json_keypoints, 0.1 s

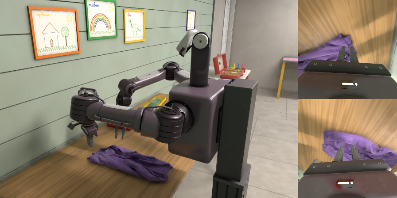R 508 -60 881, 6 15 -99, -87 -48 -13, 24. L 593 78 876, 10 -14 -99, 90 -41 15, 14. Base. Camera -254 885 1486, 49 -81 -31, -85 -52 0
{"right": {"points": [501.0, -78.7, 999.1, 527.2, -49.4, 883.6, 489.1, -70.8, 878.0]}, "left": {"points": [581.2, 94.2, 994.3, 608.4, 70.9, 878.5, 578.0, 84.7, 873.5]}, "base": [0.0, 0.0, 0.000]}

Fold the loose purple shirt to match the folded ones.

{"right": {"points": [517.6, -73.8, 997.6, 545.6, -46.7, 882.0, 505.5, -63.9, 876.6]}, "left": {"points": [581.3, 96.9, 994.5, 609.0, 74.6, 878.7, 577.6, 85.5, 874.0]}, "base": [-0.3, 0.0, 0.000]}
